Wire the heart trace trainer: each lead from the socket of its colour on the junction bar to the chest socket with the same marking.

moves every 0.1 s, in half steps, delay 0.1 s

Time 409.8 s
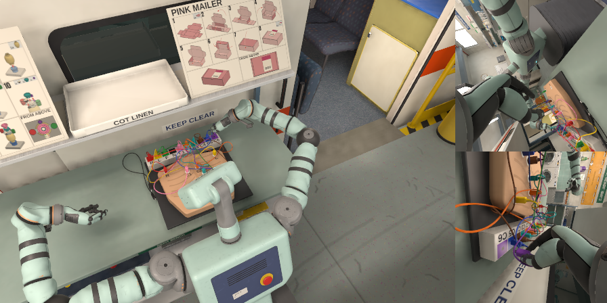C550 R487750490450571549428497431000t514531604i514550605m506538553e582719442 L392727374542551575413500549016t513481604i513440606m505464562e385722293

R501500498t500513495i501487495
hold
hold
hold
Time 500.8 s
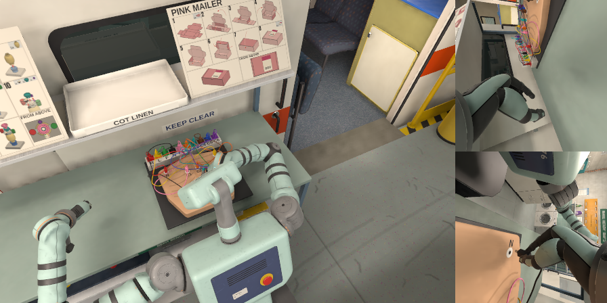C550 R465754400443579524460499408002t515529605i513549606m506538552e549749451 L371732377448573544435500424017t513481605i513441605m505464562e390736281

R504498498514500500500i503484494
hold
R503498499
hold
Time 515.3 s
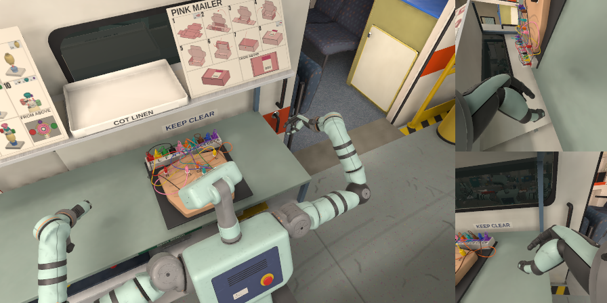C550 R566732470424564490487500599016t512519604i513560605m505537562e628753401 L372732377448573544435500424017t513481605i513441605m505464562e390737281

hold
hold
hold
hold
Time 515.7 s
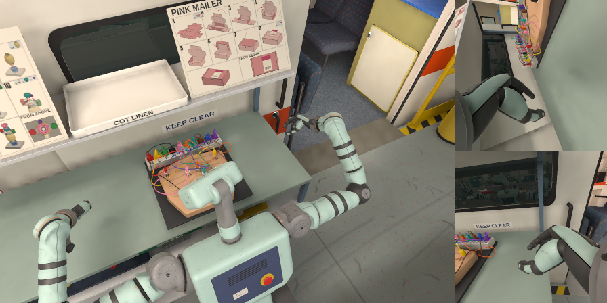C550 R566732470424564490487500599016t512519604i513560605m505537562e628753401 L372732377448573544435500424017t513481605i513441605m505464562e390737281

done
